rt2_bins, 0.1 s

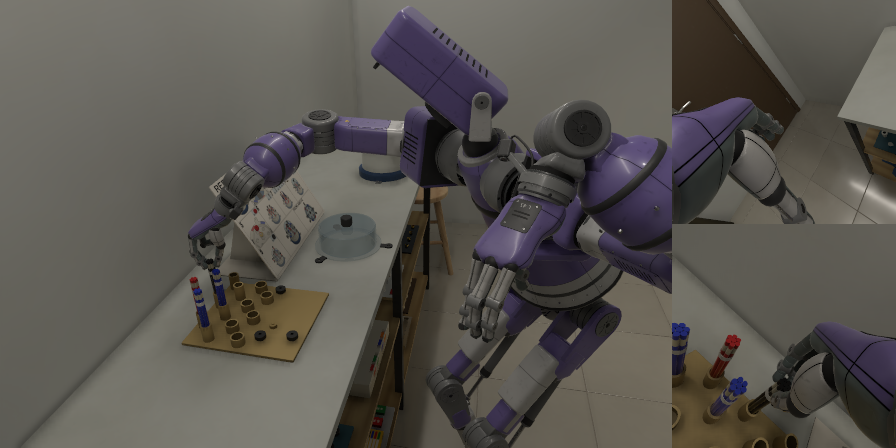R 662 -234 133, 0 0 -100, 92 -39 0, 9, tips 15 35 124, 24 61 125, 6 59 125, -10 40 60. L 330 400 340, 0 0 -100, -92 -39 0, 96, tips 15 12 123, 21 -106 124, 4 -106 125, -13 -107 122. Base. Camera 661 844 731, -25 -86 -45, -95 31 -7

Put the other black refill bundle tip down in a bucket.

0 128 128 132 128 128 128 255 128 129 127 128 128 128 128 128 128 128 128 127 128 128 128 128 128 128 0 128 128 128 128 128 128 128 128 128 128 128 128 128 128 128
